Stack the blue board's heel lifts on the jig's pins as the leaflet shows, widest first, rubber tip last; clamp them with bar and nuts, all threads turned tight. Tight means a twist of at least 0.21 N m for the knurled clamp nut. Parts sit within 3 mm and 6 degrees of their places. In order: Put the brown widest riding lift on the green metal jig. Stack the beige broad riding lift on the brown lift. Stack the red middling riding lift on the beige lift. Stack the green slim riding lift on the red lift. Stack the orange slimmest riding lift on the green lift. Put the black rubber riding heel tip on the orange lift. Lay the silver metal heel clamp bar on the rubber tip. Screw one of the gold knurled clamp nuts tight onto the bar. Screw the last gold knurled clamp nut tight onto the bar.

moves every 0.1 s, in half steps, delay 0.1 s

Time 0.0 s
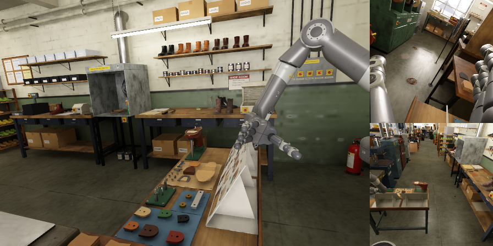C512 R562555411481507402407466516152t500408676i530590678m500590678r470590678e624468457

hold
R500494500
R500480500e501480498
R500464500e500464500
R500456500e500456500
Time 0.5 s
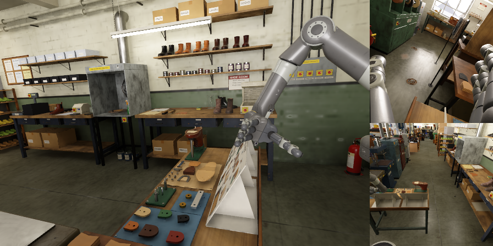C512 R562552411481507402407466516152t500408676i530590678m500590678r470590678e625466456

R500460500e499460502
R500472500e497468503
R500488500
hold
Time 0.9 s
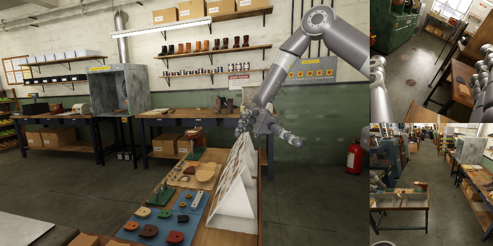C512 R562545411481507402407466516152t500408676i530590678m500590678r470590678e624457457

hold
hold
hold
R498498506502506496500t500505500i500495500m500495500r500495500
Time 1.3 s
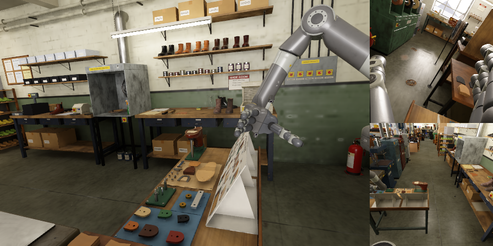C512 R562545411481507402407466516152t500408676i530590678m500590678r470590678e624457457

R497498512501514492500t500512500i500488500m500488500r500488500
R497498518502520490500t500510500i500492500m500492500r500492500
R495500522504526486500t500506502i500498501m500498501r500498501
R492500525504530484500t500498499i500499499m500499499r500499499
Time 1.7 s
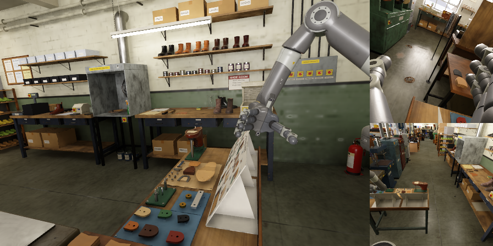C512 R561545415468511406408473529140t500418677i530581679m500581679r470581679e627453454

R492498525504530484500t500500499i500497499m500497499r500497499
R494498525504530484500t500501498i500497499m500497499r500497499
R494498525505530483500t500503500i500499500m500499500r500499500
R492498525505530483500t500514503i500493502m500493502r500493502
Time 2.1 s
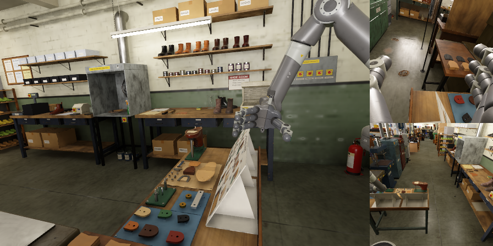C512 R559545420451517415413482546137t500418676i530578678m500578678r470578678e631448449

R492498525504532484500t500502501i500498501m500498501r500498501
R492498525504532484500t500507502i500496501m500496501r500496501
R491498522505530483500t500495498i500503499m500503499r500503499
R491498522507530483500i500503499m500503499r500503499
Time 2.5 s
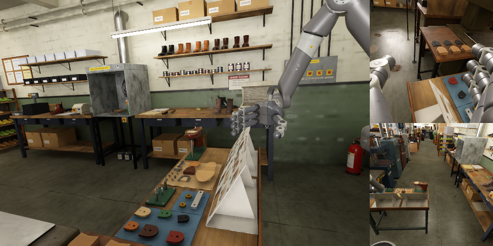C512 R556545426435527429425491565127t500424678i530575679m500575679r470575679e637442442

R490498524507530483500
R492496525505530483500
R492496525505532483500
R490498524505532483500
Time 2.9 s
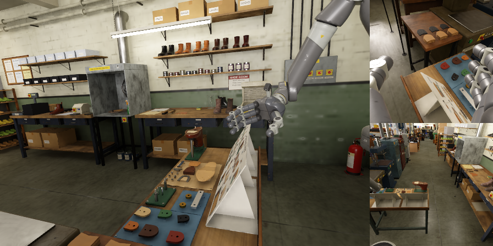C512 R554544432425538446441497580134t500420676i530577678m500577678r470577678e644436433

R491498522506530485500
R490498524506530485500
R490498524505532483500
R488496523505532483500
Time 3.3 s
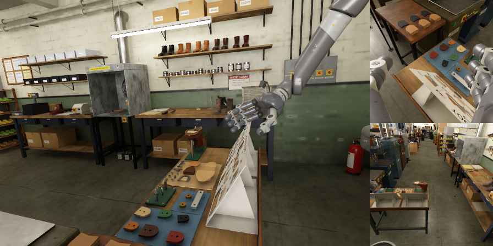C512 R551544439420551468464501593135t500420676i530578678m500578678r470578678e654431423

R489496521505530483500
R489498521505528483500
R489498521506528485500
R491498516505522489500
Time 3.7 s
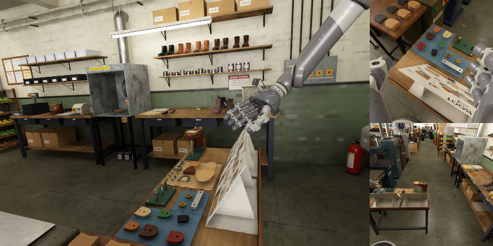C512 R549544443422560485482502598135t500420676i530578678m500578678r470578678e659430419

R496498509503514493500
R498498506
R498498504503502499500
hold
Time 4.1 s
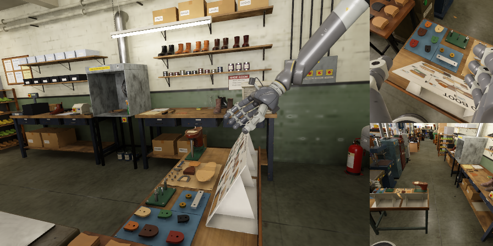C512 R548544446424564493492500600135t500420676i530578678m500578678r470578678e662429417

R499500497
hold
hold
hold
B501500497
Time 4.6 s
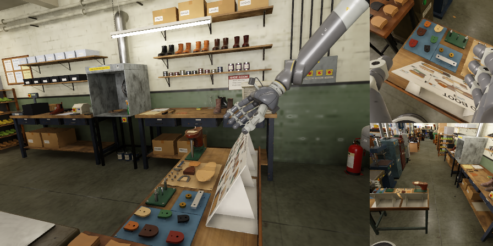C512 R548544445424564494492500600135t500420676i530578678m500578678r470578678e662429417

B502500491
B503500484
B505500478
R501500503 B507500472
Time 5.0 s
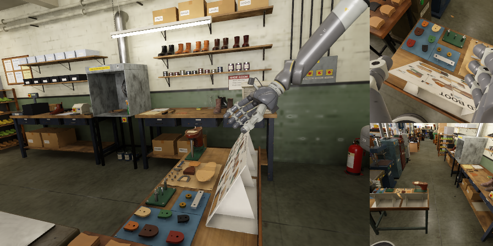C512 R548544449423564496494500600135t500420676i530578678m500578678r470578678e661429418

B508500466
B509500461
B511500455
B512499450
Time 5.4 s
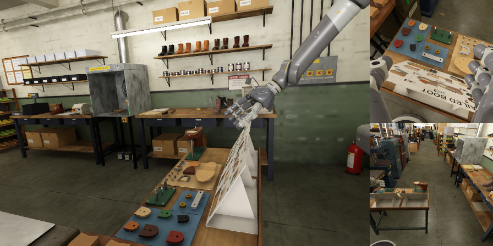C512 R551544467423564505506500600135t500420676i530578678m500578678r470578678e658429423

R499500502 B513499445
R501500503 B514499441
B515499436
R499500502498502499500 B516499432
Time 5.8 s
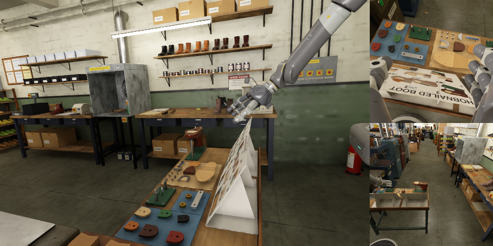C512 R556544489425564516521500598135t500420676i530578678m500578678r470578678e656429428

B517499429
R502500501500500500500 B518499426
B518499423
B518498420
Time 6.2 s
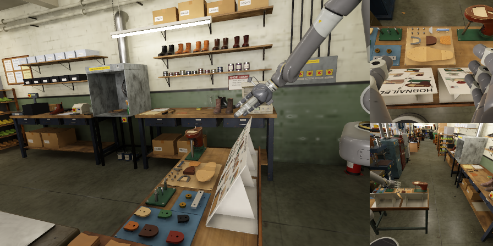C512 R570544518431564532542500591135t500420676i530578678m500578678r470578678e655429437

B519498418
B520498418
B520498419
B520498417
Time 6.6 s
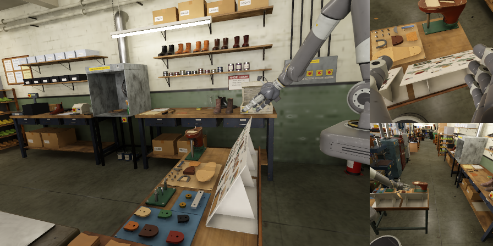C512 R598544551442564550566500575135t500420676i530578678m500578678r470578678e656429451

B519498417
B519498417
B519498419
B519498421
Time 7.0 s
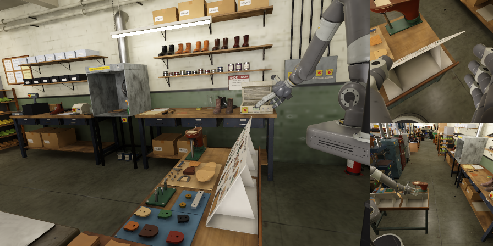C512 R625544570455564562581500559135t500420676i530578678m500578678r470578678e659429458

B519498422
B518498425
B517498428
B516498432
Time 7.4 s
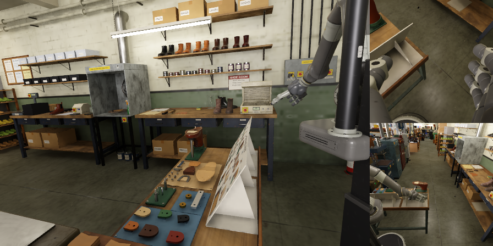C512 R659544584471564571593500537135t500420676i530578678m500578678r470578678e665429467

B515498435
B514499438
B514499443
R498498499 B513499447
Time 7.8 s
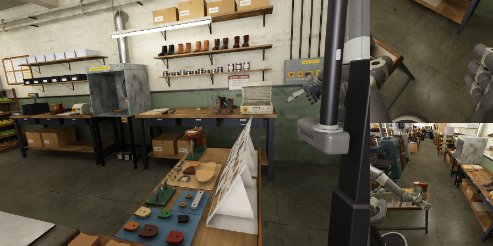C512 R692544589488564575599500516135t500420676i530578678m500578678r470578678e673429475

B511499452
B509499457
B508499463
R500500500 B507499469
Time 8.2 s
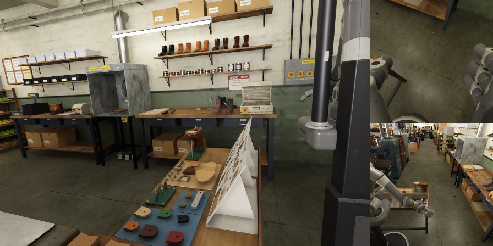C512 R711544589497564576600500503135t500420676i530578678m500578678r470578678e676429477

B506499475
R497500501 B504499480
B503499486
hold
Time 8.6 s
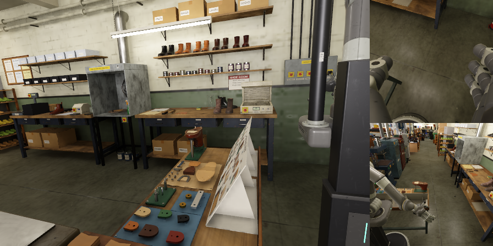C512 R723544588504564576600500495135t500420676i530578678m500578678r470578678e680429479

B502499498
B507499499
B514499500
B521499503
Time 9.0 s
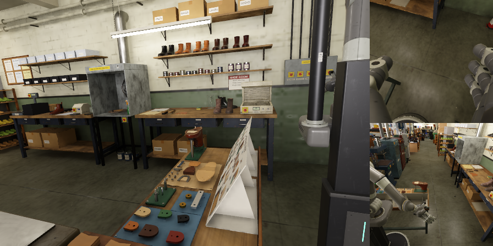C512 R725544588505564576600500493135t500420676i530578678m500578678r470578678e680429480

B528499505
B535500508
B541500509
B547500507
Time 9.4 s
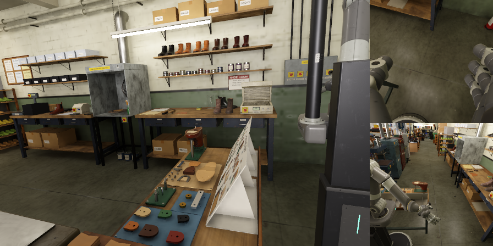C512 R732544601506564576600500493135t500420676i530578678m500578678r470578678e687429495

B552501507
B556501507
B561501505
B564501504
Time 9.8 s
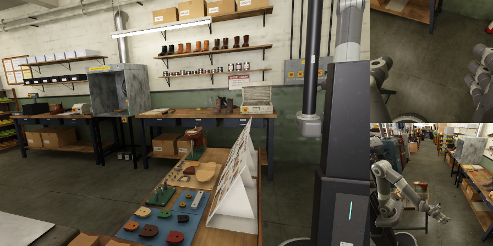C512 R739544620505564576600500493135t500420676i530578678m500578678r470578678e693429512

B567502504
B569502503
B571501501
B572501499
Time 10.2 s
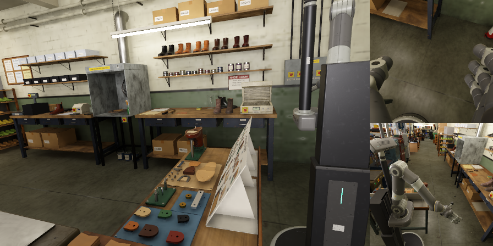C512 R748544648505564576600500494135t500420676i530578678m500578678r470578678e703429539

B571501500
B570501499
B569501498
B567501498
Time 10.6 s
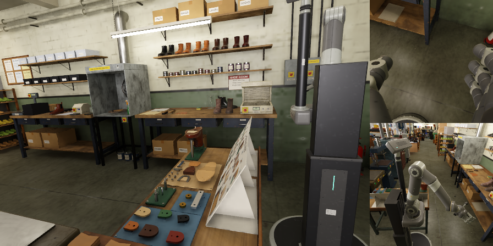C512 R761544681505564576600500494135t500420676i530578678m500578678r470578678e717429576

B563501498
B560501497
B555501497
B551501497
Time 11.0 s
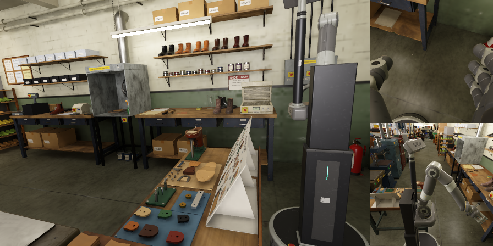C512 R769544704505564576600500494135t500420676i530578678m500578678r470578678e725429595

B546501497
B540501498
B533500498
B527500498
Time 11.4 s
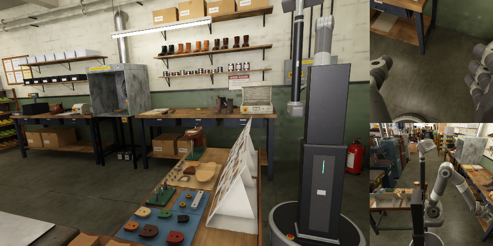C512 R777544723505565576600500494135t500420676i530578678m500578678r470578678e732429614

B520500499
B513500500
hold
B503501504
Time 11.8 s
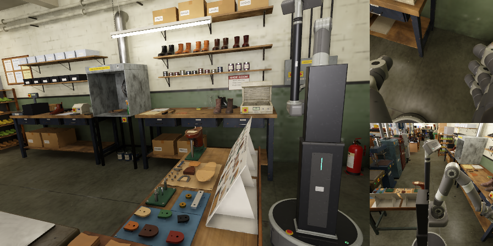C512 R781544731505565576600500493135t500420676i530578678m500578678r470578678e736429623

B505501510
B510501517
B515501523
R497500501 B520501529
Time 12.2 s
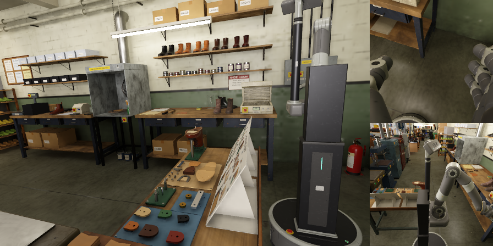C512 R778544735503564577600500496135t500420676i530578678m500578678r470578678e736429626

R497500501500498500500 B525501534
B529501539
B533502545
R499500502 B536502552
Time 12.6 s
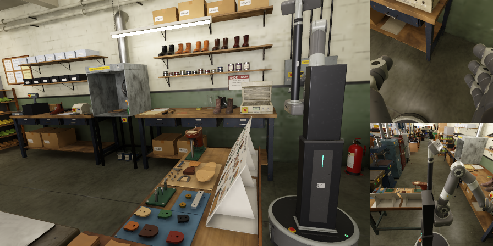C512 R766544750494564576600500507135t500420676i530578678m500578678r470578678e736429637

B540502556
B543503561
B546503567
B549503570
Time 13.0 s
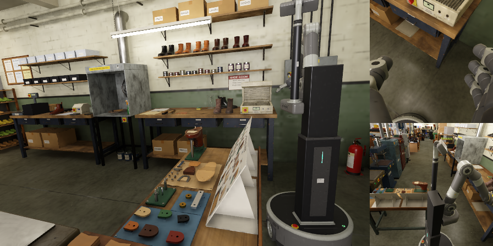C512 R743544773481564574597500525135t500420676i530578678m500578678r470578678e733429656

R497500501 B551504574
B553504578
B554504578
B555504580
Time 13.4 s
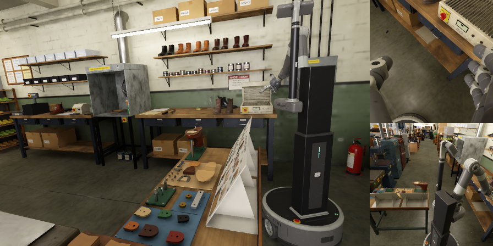C512 R702544797462564567587500549135t500420676i530578678m500578678r470578678e722429685

B556505582
B557505582
R498500499 B556505580
B555505579
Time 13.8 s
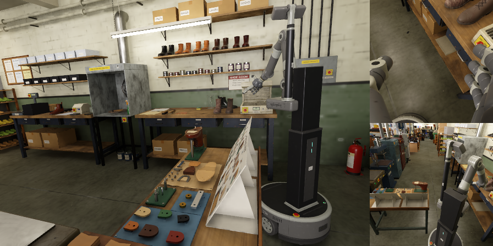C512 R663544809448564556574500567135t500420676i530578678m500578678r470578678e710429702

B554505578
B553504575
B552504572
B549504570
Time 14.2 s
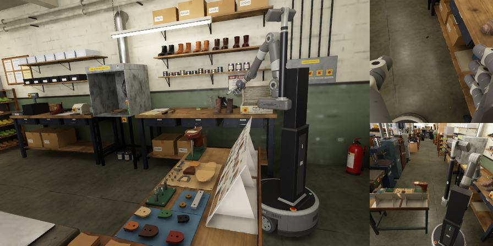C512 R618544811436564542555500584135t500420676i530578678m500578678r470578678e690429719

B547504566
B544503560
B541503555
R502500501 B537502551
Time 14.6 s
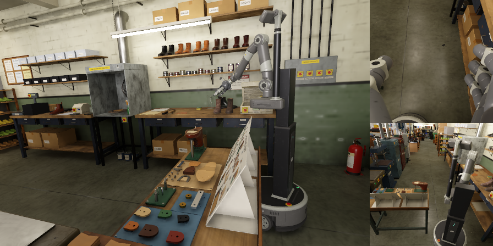C512 R580544804428564527535500594135t500420676i530578678m500578678r470578678e670429730

B533502545
B529502539
B526501533
B521501525
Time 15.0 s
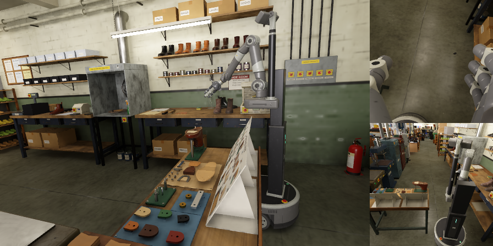C512 R553544794425564515520500598135t500420676i530578678m500578678r470578678e654429735

B517501520
R504498502 B512501515
B507500509
B503500504
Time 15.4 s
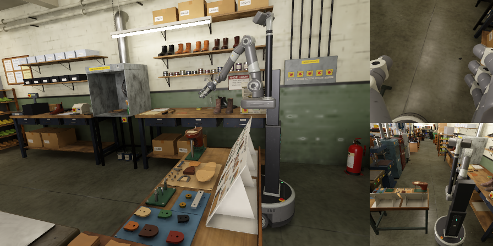C512 R540544789424564510513500599135t500420676i530578678m500578678r470578678e645429737

B504500503
B510500502
R497502501 B517500500
B525500497
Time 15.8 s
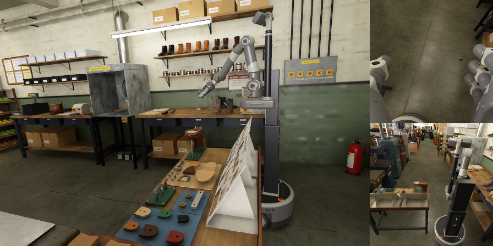C512 R538544788424564509512500599135t500420676i530578678m500578678r470578678e643429737

B531500495
B538500494
B544500494
B550499493
